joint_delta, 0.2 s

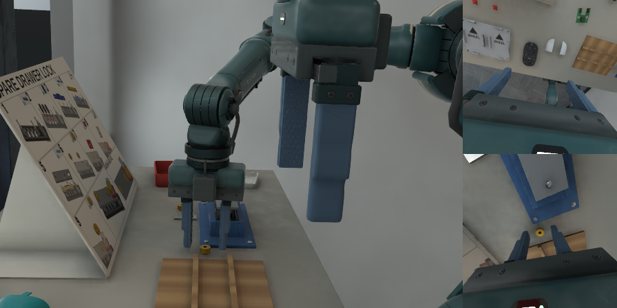R joints 92 19 -109 84 -86 72 -18, 493 -66 23, -1 1 -100, -99 14 1, 43. L joints -30 128 35 99 121 -84 28, 438 342 253, 0 0 -100, 0 -100 0, 110. Torso joints 343. Base. Camera 521 709 360, -8 -97 -25, -100 7 5

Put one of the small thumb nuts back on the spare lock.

R493498497496495494500500 B500500500
